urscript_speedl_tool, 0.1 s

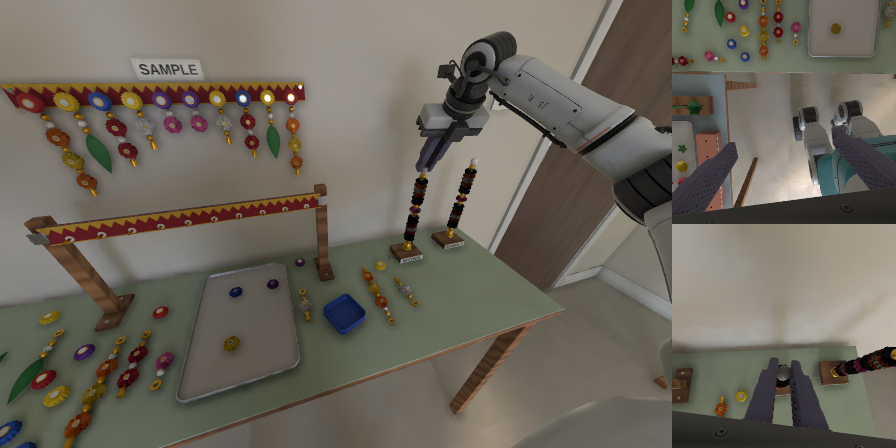R 237 200 586, -5 87 49, 100 0 10, 16. L -323 133 -33, 0 100 0, 90 0 43, 128. Head -26 33. Camera 511, 0 55 83, 100 0 0

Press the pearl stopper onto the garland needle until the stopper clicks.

speedl(in_tool([0.000, 0.000, 0.000, 0.00, 0.00, 0.00]), a=5) # right
rq_move(174) # right
speedl(in_tool([0.000, 0.000, 0.000, 0.00, 0.00, 0.00]), a=5) # left
rq_move(0) # left
set_head([0.00, 0.00])
